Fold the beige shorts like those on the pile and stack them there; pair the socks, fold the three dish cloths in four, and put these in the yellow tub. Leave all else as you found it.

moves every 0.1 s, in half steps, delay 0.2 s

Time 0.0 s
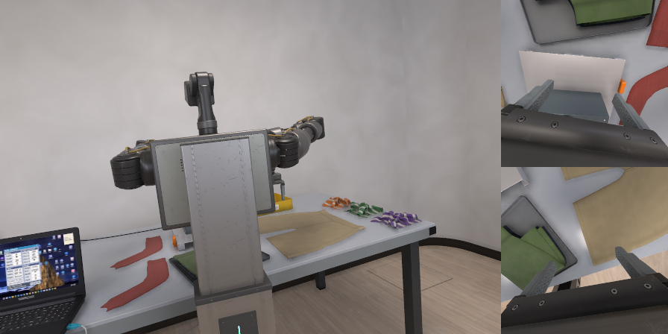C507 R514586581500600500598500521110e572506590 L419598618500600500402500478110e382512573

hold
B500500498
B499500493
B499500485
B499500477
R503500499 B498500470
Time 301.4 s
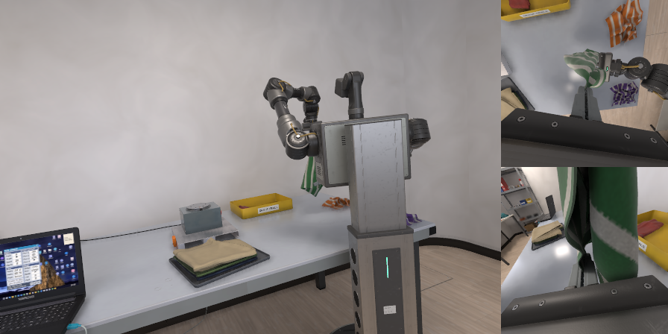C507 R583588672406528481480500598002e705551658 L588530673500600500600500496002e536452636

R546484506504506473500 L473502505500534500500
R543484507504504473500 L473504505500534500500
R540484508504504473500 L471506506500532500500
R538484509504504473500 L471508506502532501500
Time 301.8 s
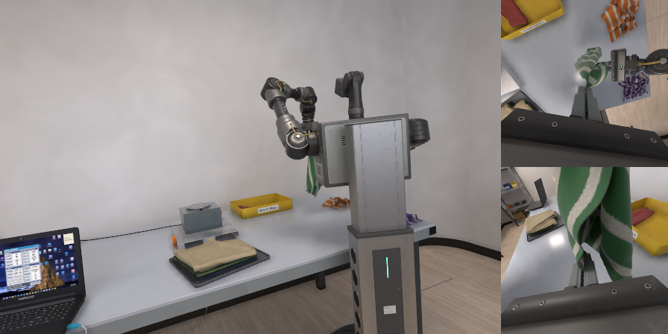C507 R592585673411543486484500599002e711541659 L583531674500600500597500475002e533452634

R536480508504506473500 L470508508500534500500
R532480506504506473500 L470508508500534500500
R530478507502506472500e491428505 L470508508501534498500
R527474508503504470500e484422506 L468512507502534501500
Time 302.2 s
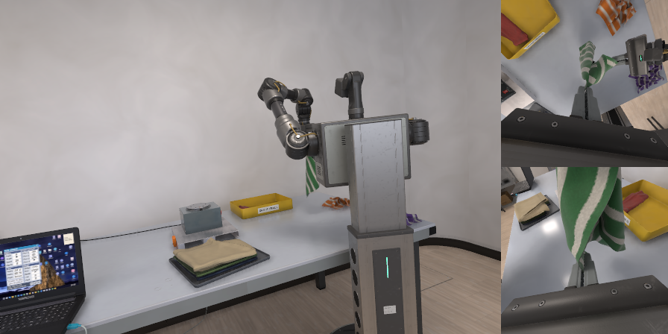C507 R600582674420559490488500599002e713529660 L577532675500600500588500453002e529452634

R526468510503504470500e474420503 L466518511500534500500
R526468510503504470500 L466522511500534500500
R525468512501504470500 L467524513500534500500
R523468513501504470500 L465526513500534500500
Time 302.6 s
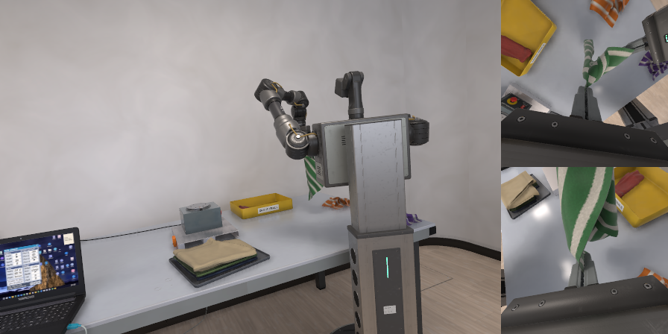C507 R605576676433574494491500600002e711514661 L571535677500600500575500434002e525453633

R520466514501506470500 L465530513500534500500e474524514
R516470512502506472500 L465532513500532500500e471528515
R512476512502504472500 L467534513502534501500e472530518
R509482513503504470500 L469536514502532501500e472532518
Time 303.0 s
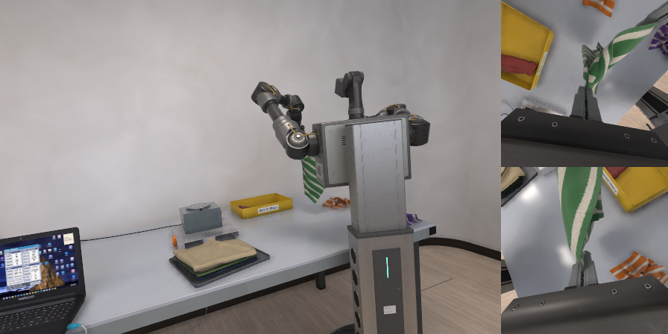C507 R610570679449586497495501600002e704500660 L564541680500600500557500418002e520456634

R508486512502504472500 L472538513500532500500
R504488511501504474500 L472542513500530500500
R501490512500502476500 L474544514500528500500e479532517
R500490513501502474500 L474548512500526500500e475542521
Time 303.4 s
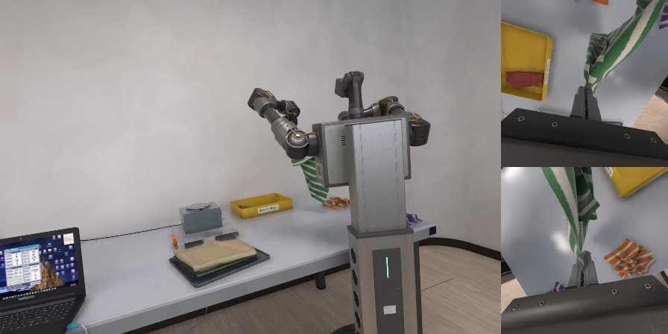C507 R612566681466594499498500600002e694489659 L557549682500600500537500407002e515462638

R500492515501502474500 L474552514500526500500e477540520
R497492516500504476500 L474556514502528501500
R494494517500502476500 L474560514502528501500
R492496516500502476500 L476560513500528500500e478552523
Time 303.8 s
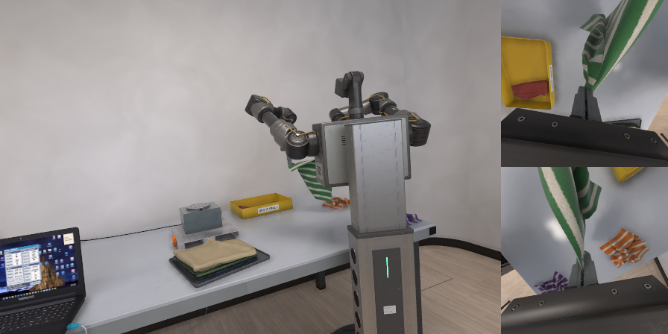C507 R612565684483599500499500600002e680483658 L552559685500600500519500402002e511469642

R492498512500502480500 L482550511500522500500e480548519
R491498509501502487500 L486538507500516500500
R497498505501502494500 L494518504
R502498501
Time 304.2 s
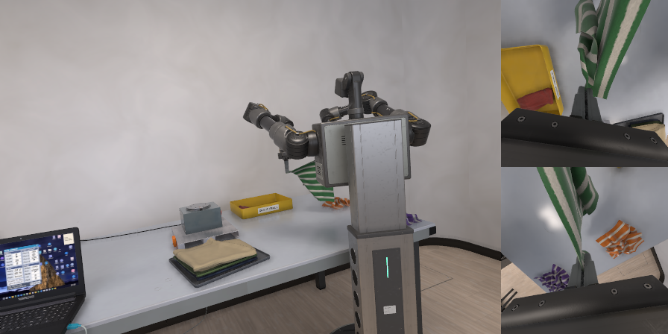C507 R610564687498600500500500600002e665480655 L548570688501600500502500400002e507478646

L503498499
R503500499500500500500
hold
hold
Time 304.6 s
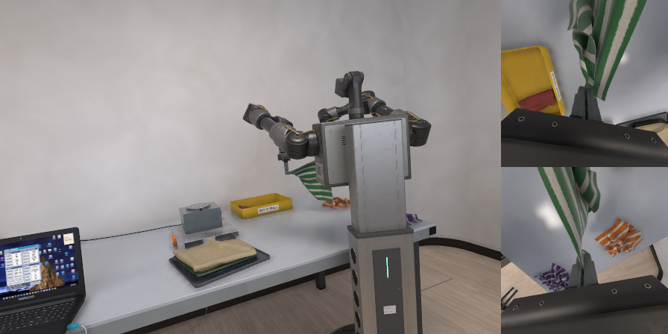C507 R610564687500600500501500600002e661480654 L548571688500600500500500400002e507480646

hold
hold
hold
hold
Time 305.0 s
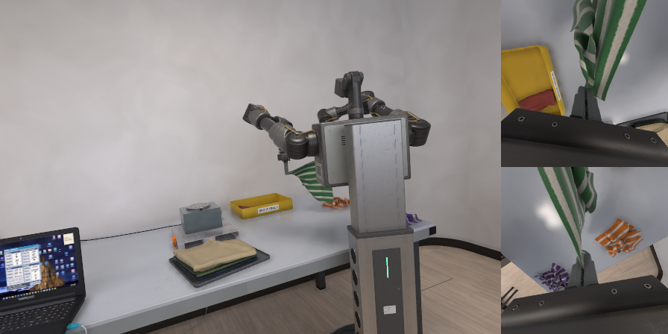C507 R610564688500600500501500600002e661480654 L547571688500600500500500400002e507480646

hold
hold
hold
hold
hold
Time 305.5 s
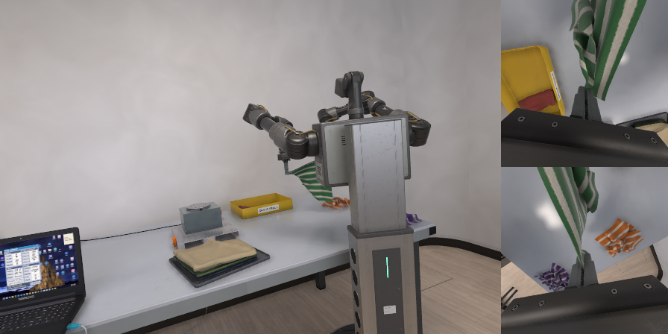C507 R610564688500600500501500600002e661480654 L547571688500600500500500400002e507480646

hold
hold
hold
hold
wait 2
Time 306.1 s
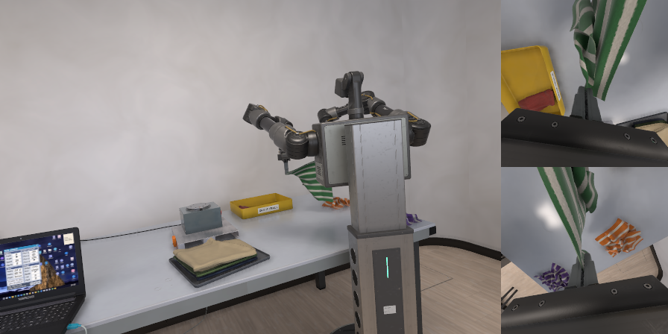C507 R610564688500600500501500600002e661480654 L547571688500600500500500400002e507480646

hold
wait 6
R501484461 L501490461501486503500
R499470416e536466488 L504478416499470502500
R498458358e546454482 L502468358500454500500
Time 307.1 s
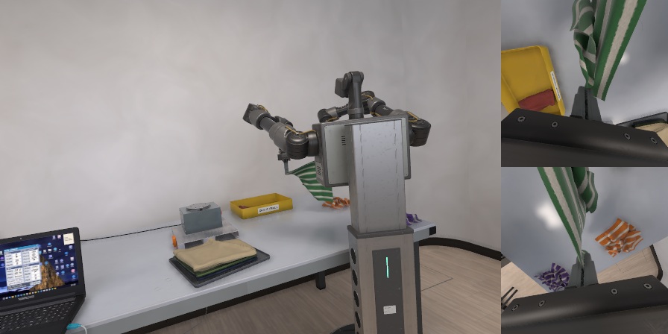C507 R610564687500600500501500600002e661480654 L548571688500600500500500400002e507480646

R497456331e538456480 L500466330500450500500
R498470376e524472487 L496478375500464500500
R500490462 L498494462497486501500
R501520584 L502522585496512500500e531514534
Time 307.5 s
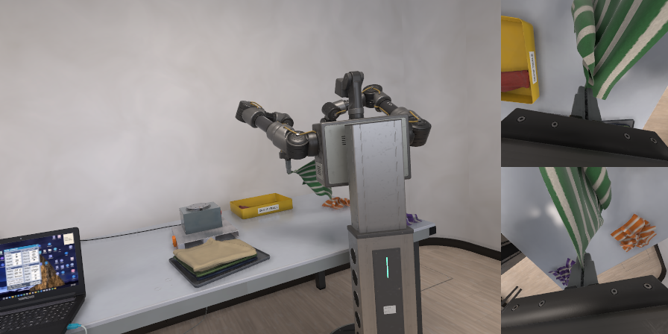C507 R609556660500600502501498600002e668472651 L548565660500600502530502405002e497476637

R503540669 L505540670497530501500e562530566
R506538668 L503540669499538502500e565528563
R504522614 L500524615502538501500
R500502547 L499504546504524500500
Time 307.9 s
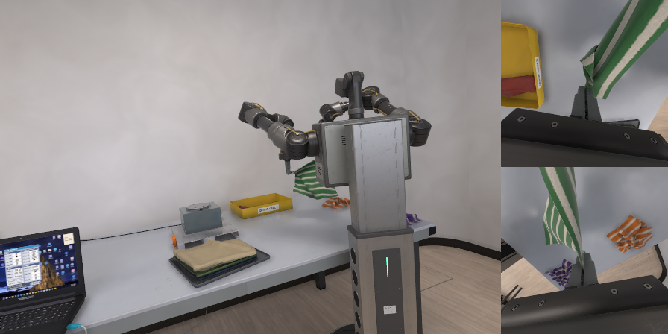C507 R609560678500600499501501600002e666475653 L548570678500600499520499402002e500477641

L499494506504510500500
hold
L500502500
hold
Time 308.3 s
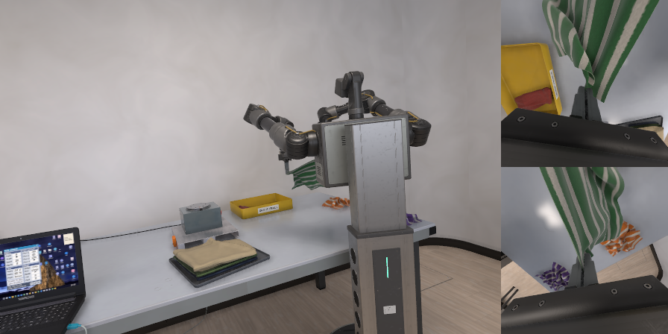C507 R609561687500600500501500600002e661479654 L548571687500600500506500400002e507480647

hold
hold
hold
hold
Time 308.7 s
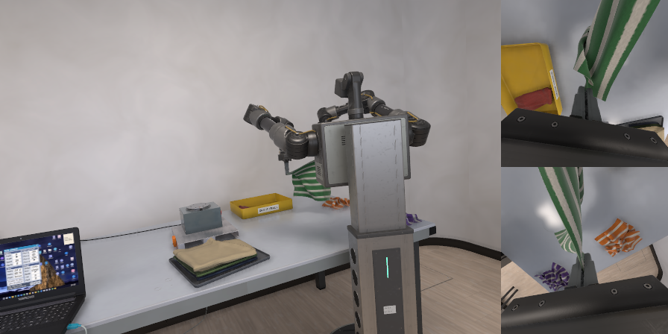C507 R609562688500600500501500600002e661478654 L548572688500600500506500400002e507480647

hold
hold
L499500502
hold
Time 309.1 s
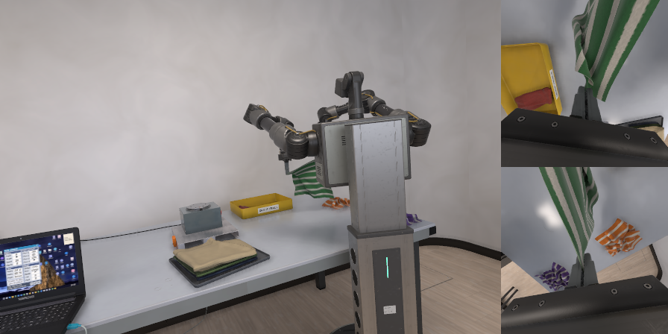C507 R609562687500600500501500600002e661478654 L548571688500600500506500400002e507480647

hold
hold
hold
hold
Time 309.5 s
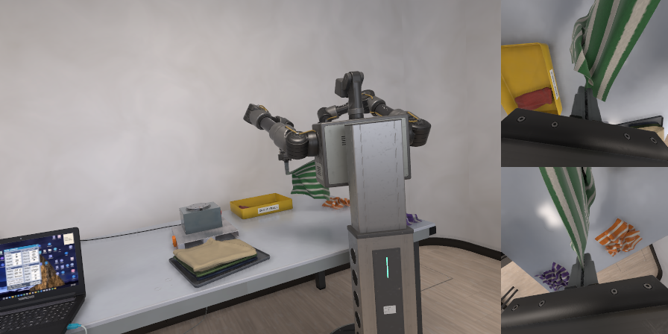C507 R609562687500600500501500600002e661478654 L548571688500600500506500400002e507480647

hold
hold
hold
hold
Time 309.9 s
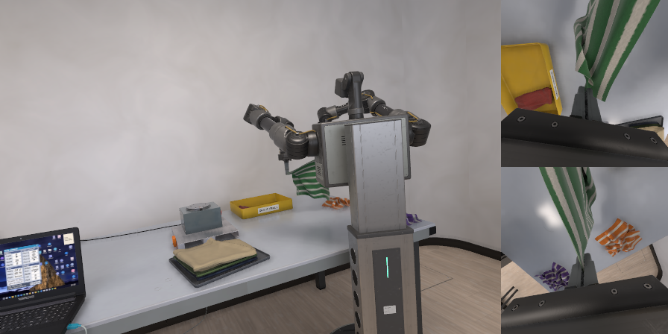C507 R609562687500600500501500600002e661478654 L548571688500600500506500400002e507480647

hold
hold
hold
hold
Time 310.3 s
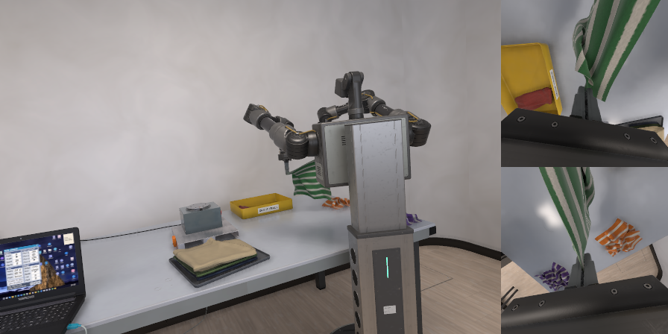C507 R609562687500600500501500600002e661478654 L548571688500600500506500400002e507480647

hold
hold
hold
hold
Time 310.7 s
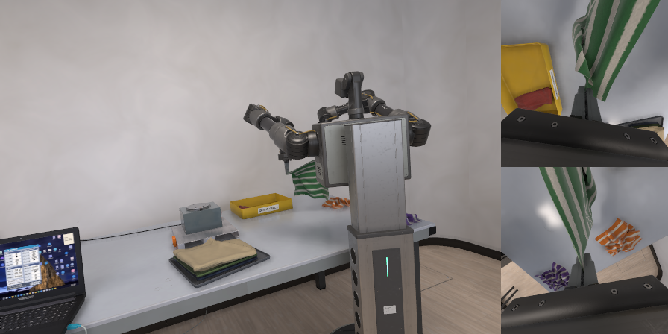C507 R609562687500600500501500600002e661478654 L548571688500600500506500400002e507480647

hold
hold
hold
hold
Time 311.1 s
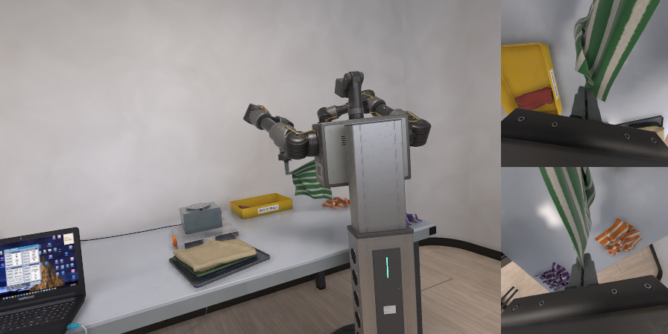C507 R609562687500600500501500600002e661478654 L548571688500600500506500400002e507480647

hold
hold
hold
hold
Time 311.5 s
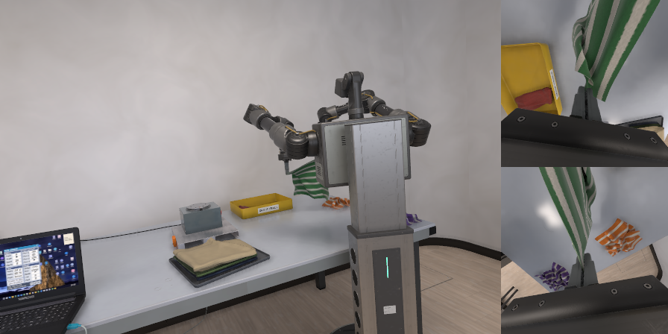C507 R609562687500600500501500600002e661478654 L548571688500600500506500400002e507480647

hold
hold
hold
hold
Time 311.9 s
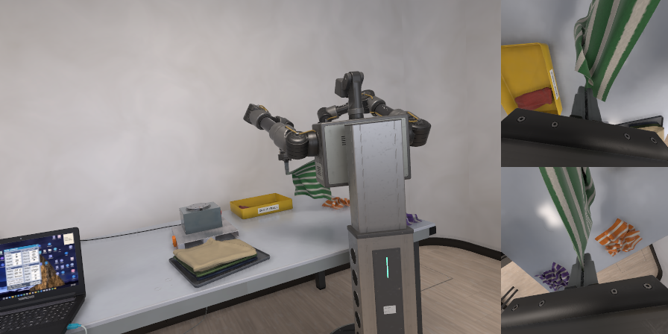C507 R609562687500600500501500600002e661478654 L548571688500600500506500400002e507480647

hold
hold
hold
hold
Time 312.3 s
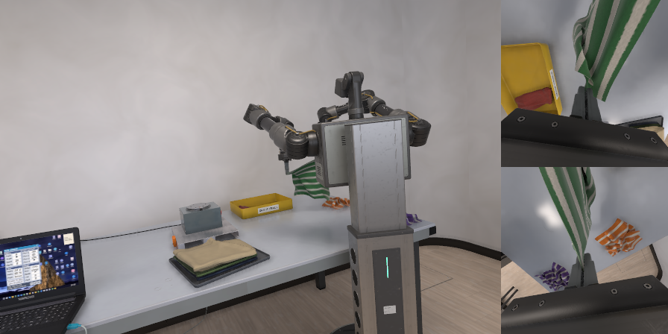C507 R609562687500600500501500600002e661478654 L548571688500600500506500400002e507480647

hold
hold
hold
hold
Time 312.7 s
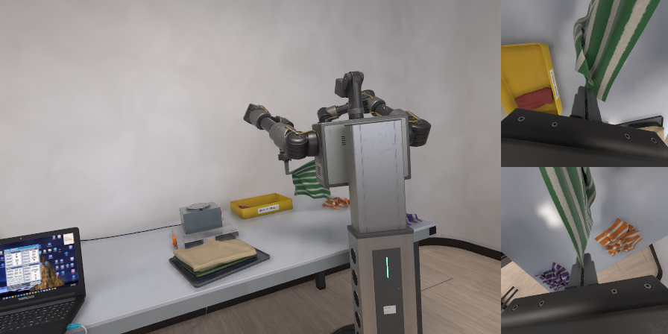C507 R609562687500600500501500600002e661478654 L548571688500600500506500400002e507480647

hold
hold
hold
hold
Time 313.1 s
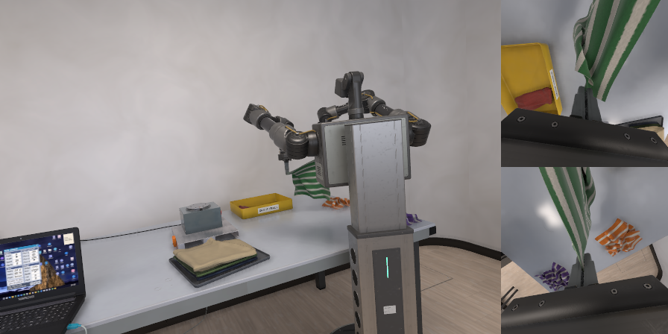C507 R609562687500600500501500600002e661478654 L548571688500600500506500400002e507480647

hold
hold
hold
hold
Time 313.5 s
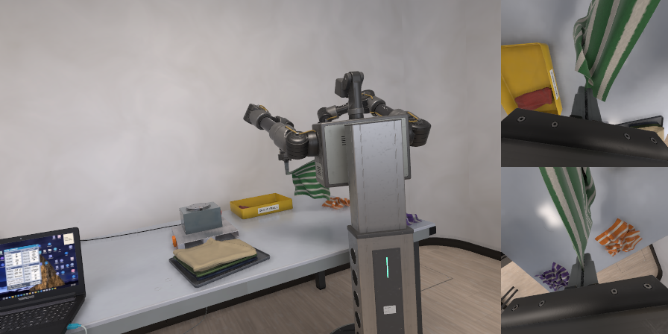C507 R609562687500600500501500600002e661478654 L548571688500600500506500400002e507480647

hold
R501514516 L500516515
R500530533 L500532533
R499548546 L500548548
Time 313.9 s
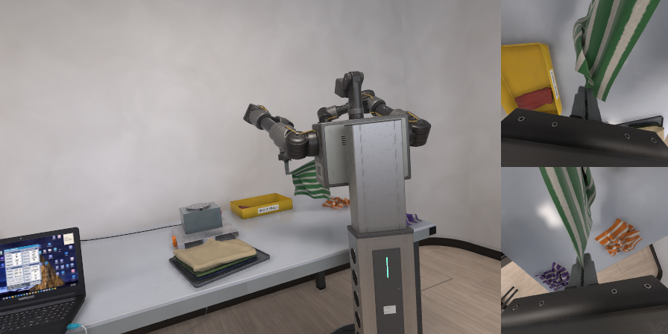C507 R609562688500600500501500600002e661478654 L548571688500600500506500400002e507480647

R499556550 L500556553e519554535
R499558539 L500560542
R501552527 L498556528
R501546512 L500548515
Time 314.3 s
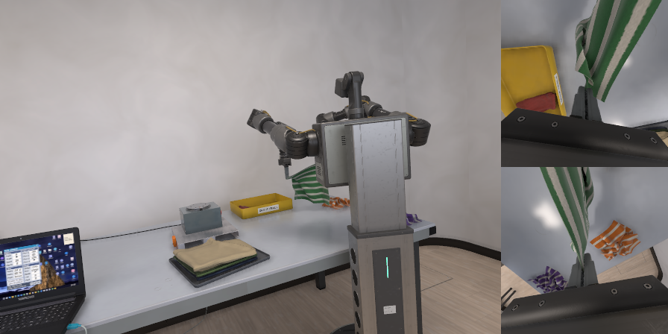C507 R609571696500600500501500600002e656485656 L548581697500600499506499400002e511487652

R499540502 L498544504
R501536483 L500542485
R502532463499500502500 L498540466
R500526443e536498508 L497534444
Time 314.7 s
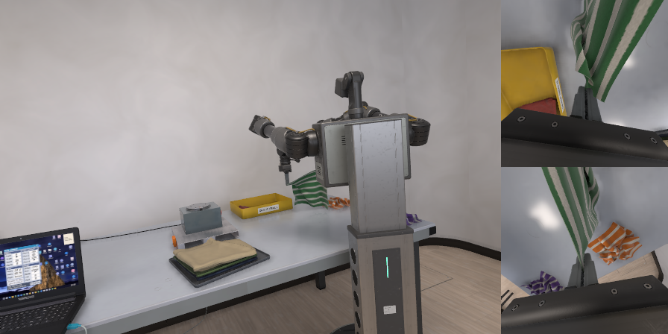C507 R609581698500600500501500600002e654493658 L548591700500600500506500400002e513495656

R501524432 L496530432
R500526429 L497530430
R502530435 L496534437
R501534441 L497536444
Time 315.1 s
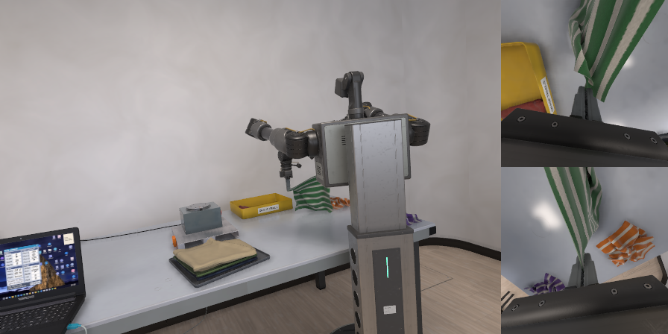C507 R609587687500600500501500600002e660494660 L548598689500600500506500400002e507499655

R504536444 L498538448
R502538444 L498536448
R502536444 L497534446
R499538445e496522505 L497534446
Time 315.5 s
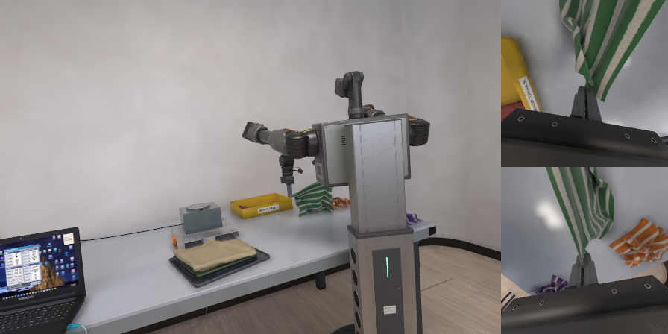C507 R609594675500600500501500600002e664497662 L548605678500600500506500400002e502503653

R500540447e494522504 L496536447e480540495
R500542447 L497536450e480544495
R500542447 L498536453e488540497
R502542448 L498534453e492528498
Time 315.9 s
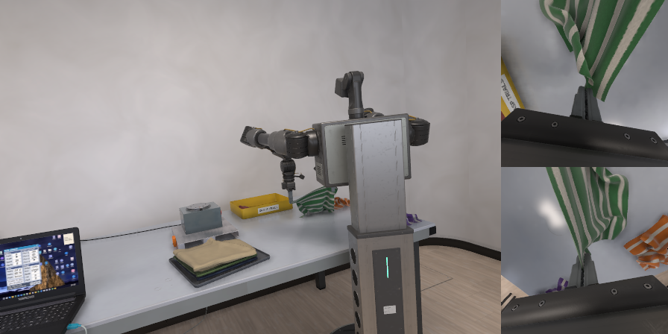C507 R609602665500600500501500600002e663502663 L547612667500600500506500400002e499509652

R502544448 L498534453
R501542450 L498532453
R499542449 L498532453
R499542449 L498530453
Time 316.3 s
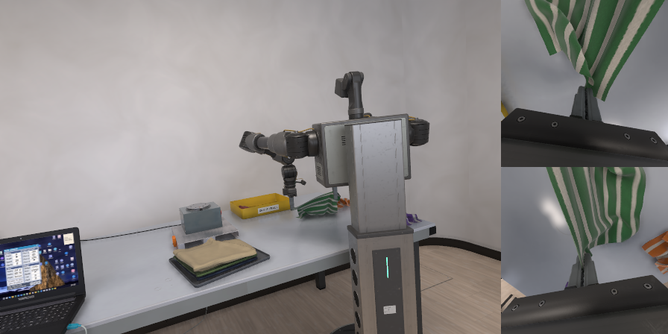C507 R609611654500600500501500600002e661508664 L547619658500600500506500400002e497516652

R499542449 L499530451e493538497
R500542447 L499528449e485546493
R498540448 L499526451
R498542446 L498524448
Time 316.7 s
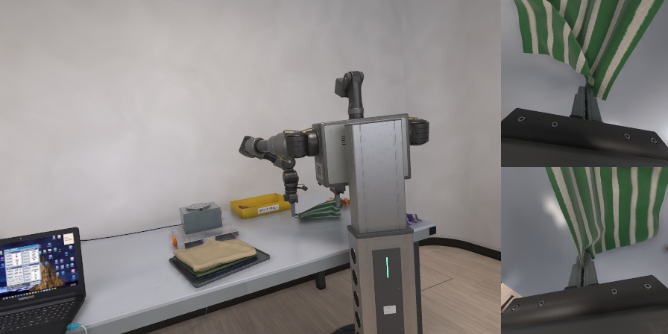C507 R609619644500600500501500600002e658516664 L547625648500600500506500400002e496522651

R498538446e477552492 L499520449
R501536445e484560492 L501516445
R500534443e480554491 L502514444
R500532443 L499510440
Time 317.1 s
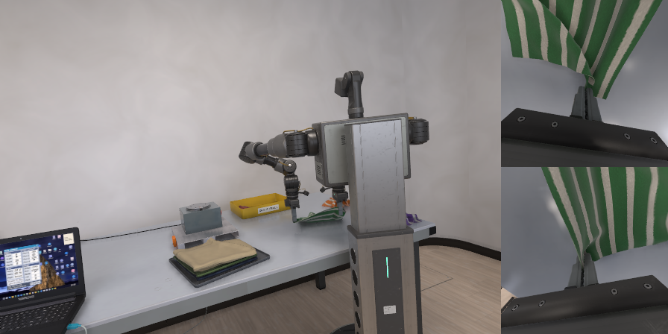C507 R609627633500600500501500600002e653525663 L547630638500600500506500400002e495530650

R497528444 L498506442
R499524451 L499506451498500499500
R501516465 L501504465
R501508483 L500502480
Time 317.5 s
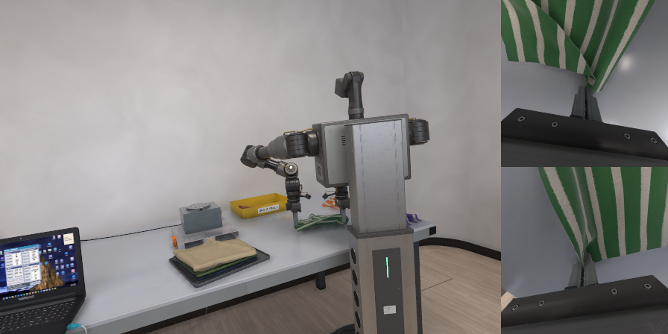C507 R609634622500600500501500600002e648535660 L547632626500600500506500400002e497536651

R501504494
hold
hold
R500502500 L500504504
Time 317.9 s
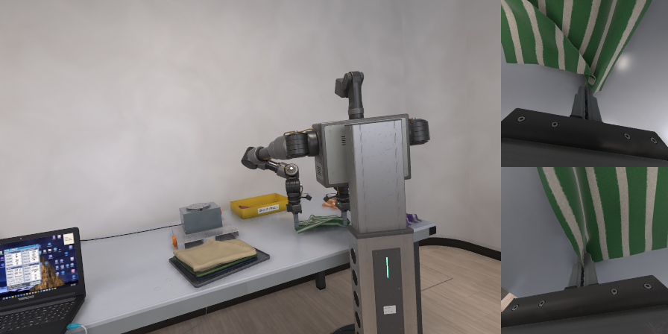C507 R609635619500600500501500600002e645538659 L547633623500600500506500400002e498538651

R501506503500502500500e511518501 L499512506
R503510503e514530498 L499520511
R503512503e514530498 L501524512
R501510503e505516498 L501522512e490526484
R501508503e501510498 L498516508e488524483
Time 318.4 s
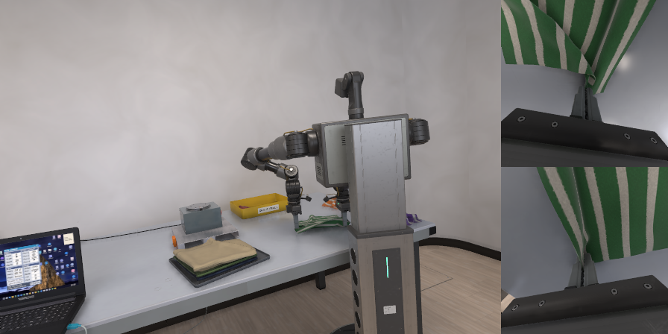C507 R609636619500600500501500600002e647541659 L546635624500600500506500400002e497539650

Re500504500 L498508504502500501500e492516490
hold
R501502503500500500500
hold
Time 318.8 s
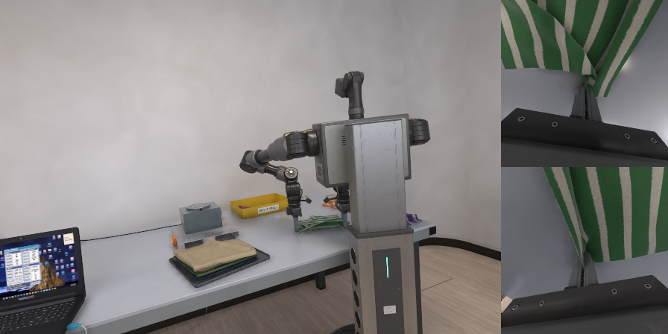C507 R609637619500600500501500600002e648543659 L547637626500600500506500400002e495543648

hold
R500500500 L500500500500500500500
hold
hold
hold
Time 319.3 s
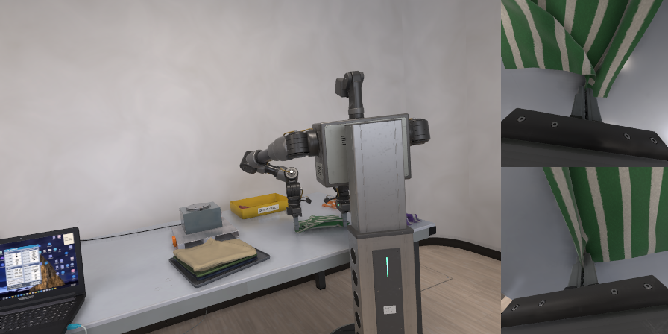C507 R609637619500600500501500600002e648543659 L547637625500600500506500400002e495543648

R500500500
L500500500
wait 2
R500500500500500500540 L500500500500500500540
R500500500500500500540 L500500500500500500540
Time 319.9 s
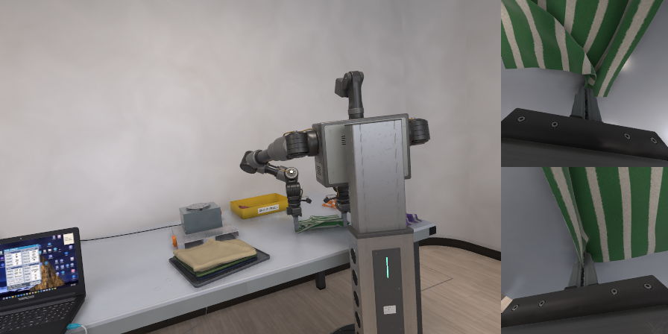C507 R609637620500600500501500600002e648543659 L547637626500600500506500400002e495543648

R500500500500500500540 L500500500500500500540
R500500500500500500540 L500500500500500500531
R501500498500500500530
hold
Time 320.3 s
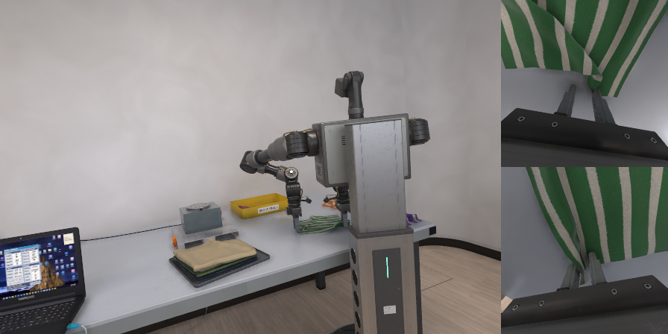C507 R609637620500600500501500600025e648543659 L547637626500600500506500400038e495543648

hold
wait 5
R502498496 L500490500
R503494495 L499476502
R503482495 L497460501500502500500
